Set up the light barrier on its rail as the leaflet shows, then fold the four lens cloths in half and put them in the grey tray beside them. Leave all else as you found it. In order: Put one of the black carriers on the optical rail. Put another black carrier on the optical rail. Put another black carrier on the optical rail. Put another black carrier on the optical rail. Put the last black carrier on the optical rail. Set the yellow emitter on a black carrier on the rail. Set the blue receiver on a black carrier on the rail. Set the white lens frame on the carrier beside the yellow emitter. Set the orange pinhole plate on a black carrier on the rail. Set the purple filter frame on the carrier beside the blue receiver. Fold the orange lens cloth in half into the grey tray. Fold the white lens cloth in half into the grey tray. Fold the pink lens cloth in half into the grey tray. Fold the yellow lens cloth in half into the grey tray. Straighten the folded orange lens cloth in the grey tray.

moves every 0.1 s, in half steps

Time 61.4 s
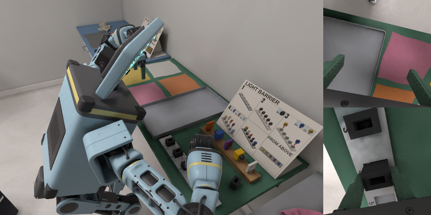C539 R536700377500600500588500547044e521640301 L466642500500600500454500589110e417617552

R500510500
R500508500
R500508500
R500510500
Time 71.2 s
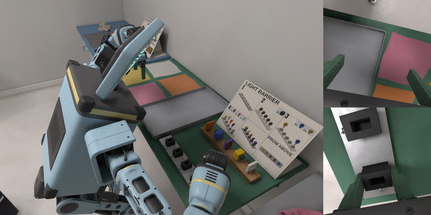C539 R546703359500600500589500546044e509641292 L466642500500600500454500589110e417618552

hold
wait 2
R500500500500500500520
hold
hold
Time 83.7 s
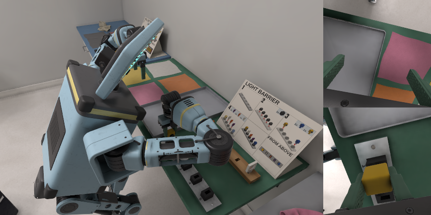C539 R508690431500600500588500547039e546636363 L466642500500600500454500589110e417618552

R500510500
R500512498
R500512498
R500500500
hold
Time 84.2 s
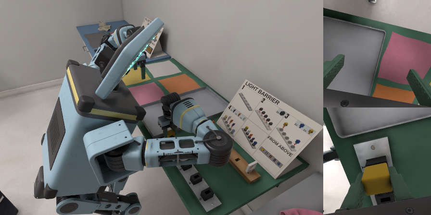C539 R508691430500600500588500547039e546637363 L466642500500600500454500589110e417618552

hold
hold
hold
hold
R500500500500500500521
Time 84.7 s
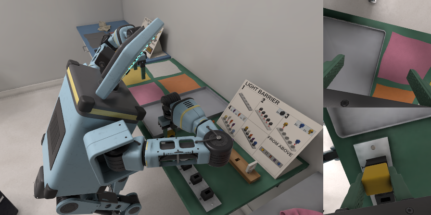C539 R508691431500600500588500547040e546637363 L466642500500600500454500589110e417618552

hold
hold
hold
hold
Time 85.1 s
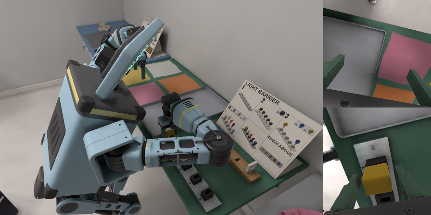C539 R508691431500600500588500547060e546637363 L466642500500600500454500589110e417618552

R500496500
R500488500
R500476500
R502462502
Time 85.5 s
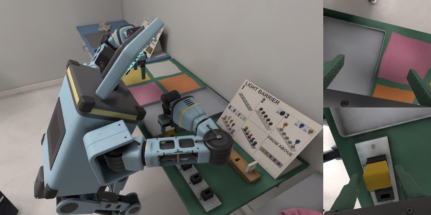C539 R508687431500600500588500547060e546635363 L466642500500600500454500589110e417618552

R515456506
R534460513
R553472516
R565484516
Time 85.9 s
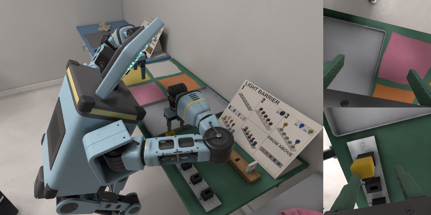C539 R516680433500600500588500547060e546632362 L466642500500600500454500589110e417618552

R569492516500502500500
R571498511
R571500503500500498500e500498486
R570502497
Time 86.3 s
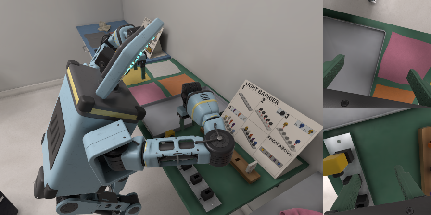C539 R532679435500600500588500547060e546632360 L466642500500600500454500589110e417617552

R570502493
R571504491
R571504491
R571504491
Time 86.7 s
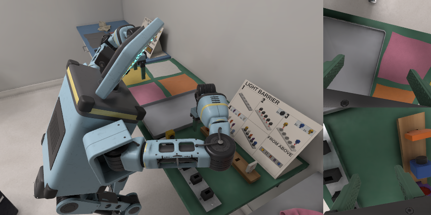C539 R548680433500600500588500547060e546633356 L466642500500600500454500589110e417617552

R570506495
R571506501
R570510507
R567516514
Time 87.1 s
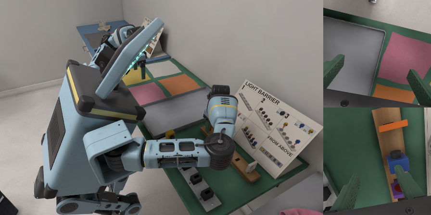C539 R563682434500600500588500547060e546635358 L466642500500600500454500589110e417617552

R559526515
R547538515
R530548510
R513550504
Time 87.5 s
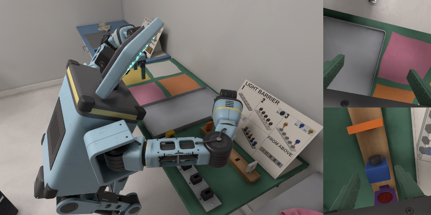C539 R572690437500600500588500547060e546638363 L466642500500600500454500589110e417617552

R504540501e500512500
R500526500500500500500
R500512500
hold
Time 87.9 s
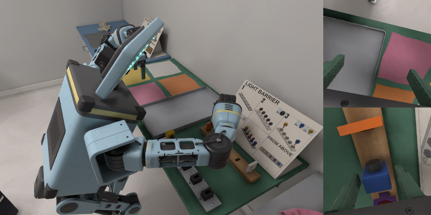C539 R572696437500600500588500547060e546641364 L466642500500600500454500589110e417617552

hold
R500500500500500500494
hold
R500500500500500500494
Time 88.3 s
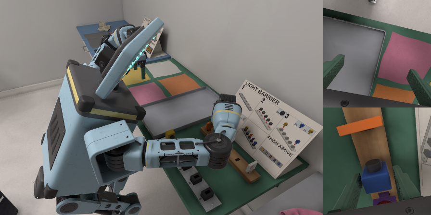C539 R572696437500600500588500547049e546641364 L466642500500600500454500589110e417617552

hold
R500500500500500500494
hold
R500500500500500500494
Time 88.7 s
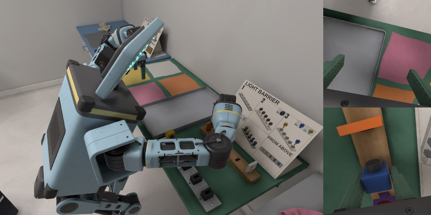C539 R572696437500600500588500547040e546641364 L466642500500600500454500589110e417617552

hold
R500500500500500500494
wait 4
R500496500
R500490500
R500476500
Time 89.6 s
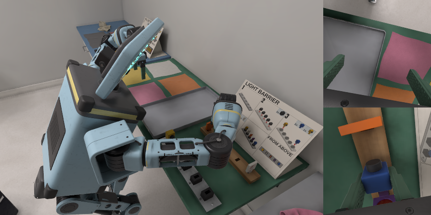C539 R572694437500600500588500547039e546640364 L466642500500600500454500589110e417617552

R498462500
R495450497
R491442491
R481444479
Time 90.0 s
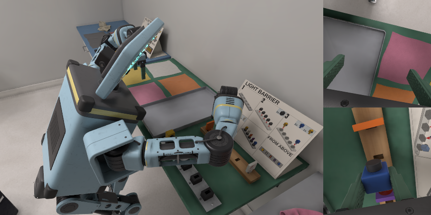C539 R571683435501600500588499547039e546636363 L466642500500600500454500589110e417617552

R469458466
R461468457
R458474454
R460482450
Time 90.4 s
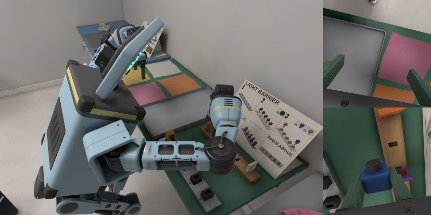C539 R562676426501600500588499547039e545633352 L466642500500600500454500589110e417617552

R465490445
R474498439
R486500433e486498437
R496500432e482500438
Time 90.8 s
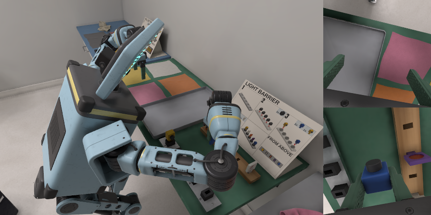C539 R557676412501600500588499547039e543633339 L466642500500600500454500589110e417618552

R504500433e480502438
R508500432
R510500432
R512500431
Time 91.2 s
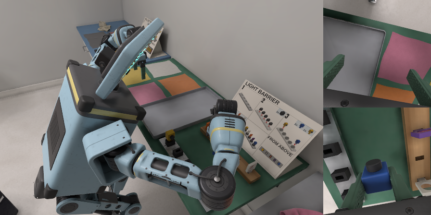C539 R559675397501600500588499547039e538634325 L466642500500600500454500589110e417618552

R510500434500500502500
R508500432
R506502432
R500502431
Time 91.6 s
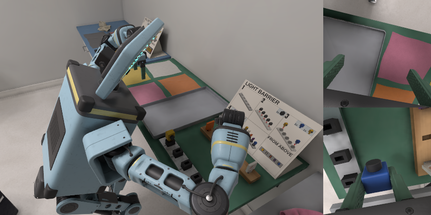C539 R561676382500600500588500547039e531635313 L466642500500600500454500589110e417618552

R494502432
R482504436
R471506442
R464514447
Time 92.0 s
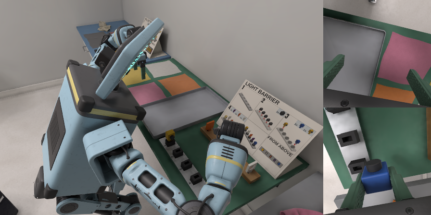C539 R556677368501600500588499547039e522637302 L466642500500600500454500589110e417618552

R460522451
R461526459
R467524467
R474518476
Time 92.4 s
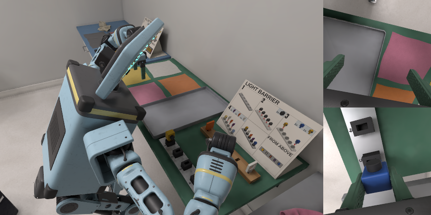C539 R548682360501600500588499547039e512639293 L466642500500600500454500589110e417618552

R483512484
R491506493
hold
R500500500
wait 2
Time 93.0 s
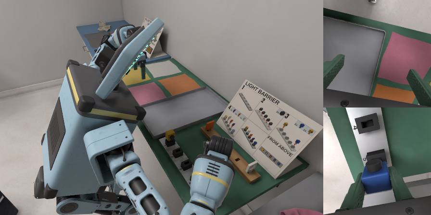C539 R546683358501600500588500547039e509639292 L466642500500600500454500589110e417618552

R500502500
R500506500
R500510500
R500510500
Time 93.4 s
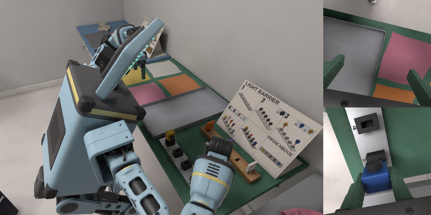C539 R546685358500600500588500547039e509639291 L466642500500600500454500589110e417618552

R500510500
R500510500
R500510500
R500510500
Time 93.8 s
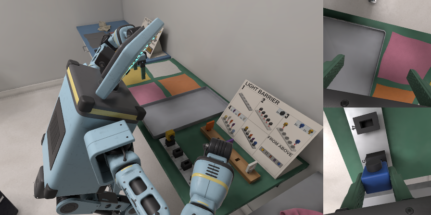C539 R546687358500600500588500547039e508640291 L466642500500600500454500589110e417618552

R500510500
R500510500
R500510500
R500510500
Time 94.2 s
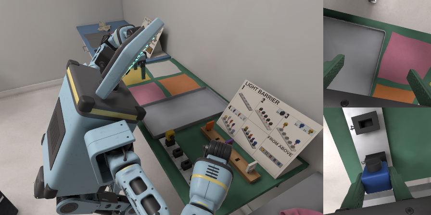C539 R546690358500600500588500547039e508640291 L466642500500600500454500589110e417618552

R500510500
R500510500
R500510500
R500500500
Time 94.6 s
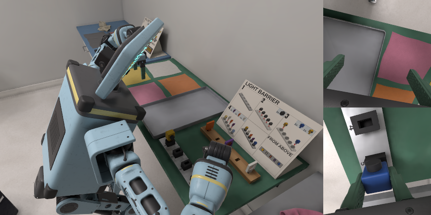C539 R546691358501600500588499547039e508640291 L466642500500600500454500589110e417618552

hold
hold
hold
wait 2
R500500500500500500521
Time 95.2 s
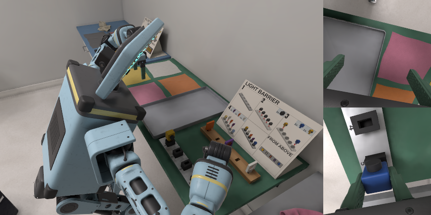C539 R546691358501600500588500547039e508640291 L466642500500600500454500589110e417618552

hold
hold
hold
hold
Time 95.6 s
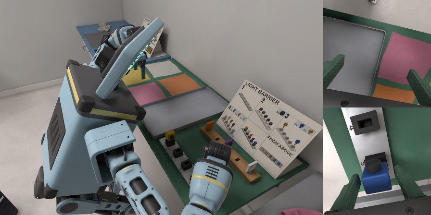C539 R546691358501600500588500547060e508640291 L466642500500600500454500589110e417618552

R500496500
R500488500
R500474500
R502460502500500500503
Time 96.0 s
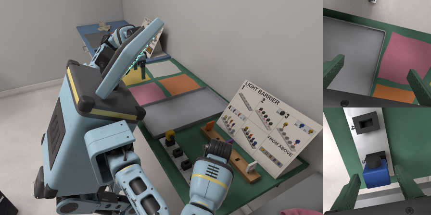C539 R546687358501600500588500547060e508640291 L466642500500600500454500589110e417618552

R516456510
R536462521500500502503
R553474528
R560488533
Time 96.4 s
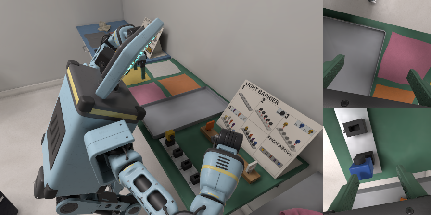C539 R555679363500600500588500547066e515639296 L466642500500600500454500589110e417618552

R562496535
R562500535
R562502535
R562504537e540494547
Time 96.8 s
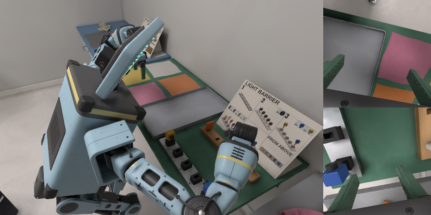C539 R569679371499600500588501547066e526639306 L466642500500600500454500589110e417618552

R562504537
R562504537
R562508537
R562508537
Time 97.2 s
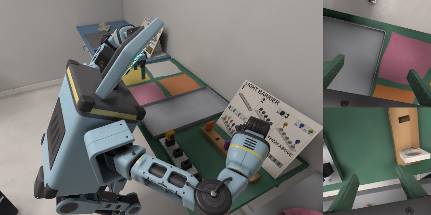C539 R583681379499600500588501547066e534639318 L466642500500600500454500589110e417617552

R562508535
R562510533
R557520530500500498500
R548532525
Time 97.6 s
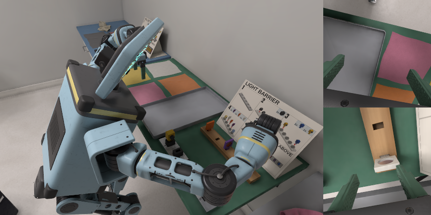C539 R595684386499600500588501547066e541639331 L466642500500600500454500589110e417617552

R531542516
R513548506e503512510
R504540499
R500526500
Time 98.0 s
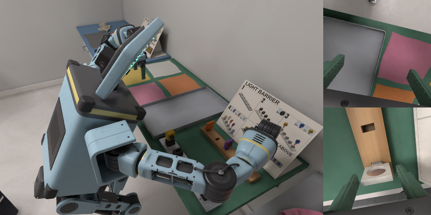C539 R598693387499600500588500547066e542642335 L466642500500600500454500589110e417618552

R500512500
hold
hold
R500500500500500500494
hold
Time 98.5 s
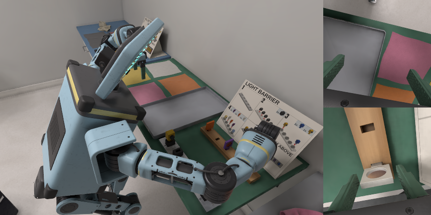C539 R598694387500600500588500547061e542643335 L466642500500600500454500589110e417618552

R500500500500500500494
hold
R500500500500500500494
hold
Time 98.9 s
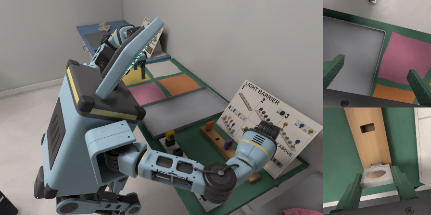C539 R598694387500600500588500547049e542643335 L466642500500600500454500589110e417618552

R500500500500500500494
hold
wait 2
R500500500500500500494
R500496500
